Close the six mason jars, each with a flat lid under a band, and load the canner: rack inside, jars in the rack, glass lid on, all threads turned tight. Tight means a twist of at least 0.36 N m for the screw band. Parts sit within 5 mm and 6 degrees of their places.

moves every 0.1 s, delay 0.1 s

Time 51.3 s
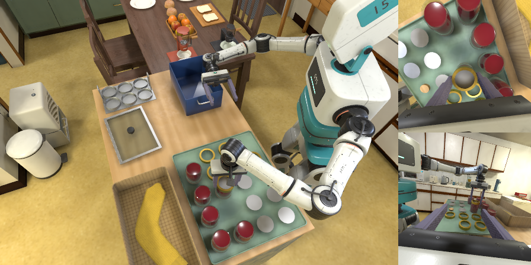C555 R531719446524509403403500476104e586704534 L528742355500600500400500500073e590681313

L499504500500551500500
L500503500500553500500
L500504500500553500500
L500504500500554500500
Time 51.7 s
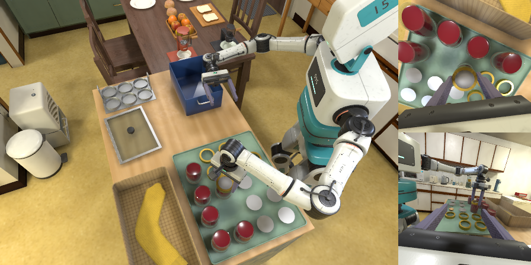C555 R532719446524508403403500476104e586704534 L527743355500600500428500569073e590682313

L500504500500554500500e501498499
L500504500500554500500e501497499
L500504500501554500500
L500504500500554500500
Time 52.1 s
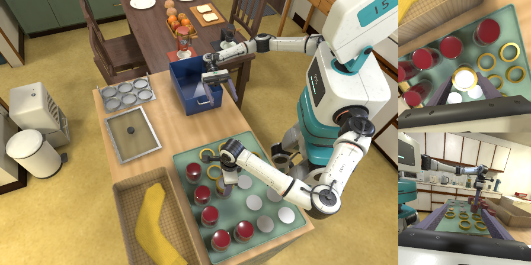C555 R532719446524508403403500476104e586704534 L527743355500600500502500600073e590681313

L500504500500554500500
L500504500500554500500
L501504500500554500500
L501504500500554500500
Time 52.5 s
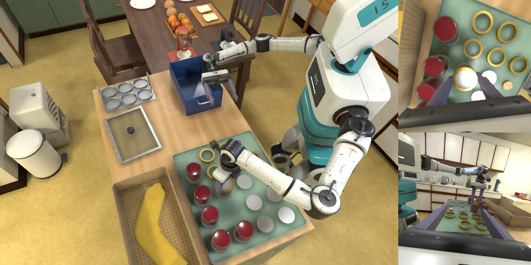C555 R532719446524508403403500476104e586704534 L527743355500600500574500567073e590682313

L501504500500554500500
L501504500500554500500e501498499
L501504500500554500500e500498500
L500504500500554500500e500500500
